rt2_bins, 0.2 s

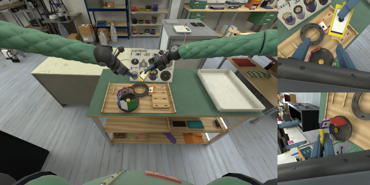R 726 -50 300, -6 79 -61, 34 -56 -76, 5. L 690 63 317, 40 -53 -75, -81 -59 -1, 64. Base. Head 0 48. Camera 143 -1 743, 66 0 -75, 1 -100 0

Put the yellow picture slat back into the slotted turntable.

0 122 129 122 97 125 112 254 151 155 113 142 139 127 107 128 128 128 128 128
